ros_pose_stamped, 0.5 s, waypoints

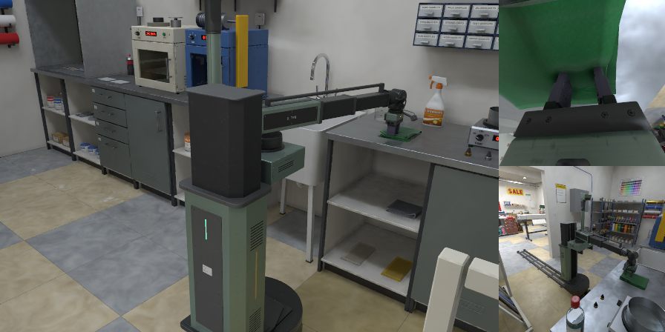R 816 -241 903, 1 0 -100, -100 2 -1, 39. Base. Camera -1202 -900 1485, 74 57 -36, 62 -79 1
pose: {position: {x: 0.8157, y: -0.2413, z: 0.9035}, orientation: {x: -0.701, y: 0.713, z: -0.003, w: 0.001}}
gripper: {position: 0.0391}
base: {forward: 0.0000, left: 0.0000, turn_left: 0.000}

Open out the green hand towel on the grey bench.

pose: {position: {x: 0.7902, y: -0.2728, z: 0.9025}, orientation: {x: -0.879, y: 0.477, z: 0.000, w: 0.000}}
gripper: {position: 0.0396}
base: {forward: -0.0001, left: 0.0001, turn_left: 0.000}
